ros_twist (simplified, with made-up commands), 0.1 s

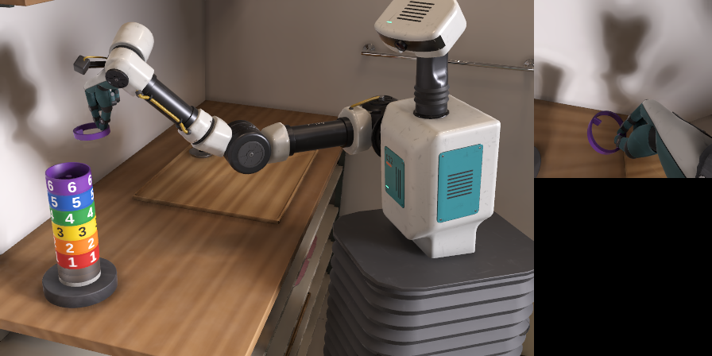R 672 -290 1103, 2 -6 -100, 51 -86 6, 0, tips 16 40 124, 16 54 126, 6 45 63, -10 43 56, -22 41 51. Base. Camera 666 966 1543, -26 -87 -42, -96 27 4

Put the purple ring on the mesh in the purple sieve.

twist: {linear: {x: -0.007, y: -0.002, z: 0.005}, angular: {x: 0.00, y: 0.00, z: 0.00}}
gripper: {position: 0.000}
thumb: {thumb_x: 0.000, thumb_y: 0.000, thumb_z: 0.000}
index: {index_x: 0.000, index_y: 0.000, index_z: 0.000}
middle: {middle_x: 0.000, middle_y: 0.000, middle_z: 0.000}
ring: {ring_x: 0.000, ring_y: 0.000, ring_z: 0.000}
little: {little_x: 0.000, little_y: 0.000, little_z: 0.000}
cmd_vel: {linear: {x: 0.030, y: 0.051}, angular: {z: 0.48}}
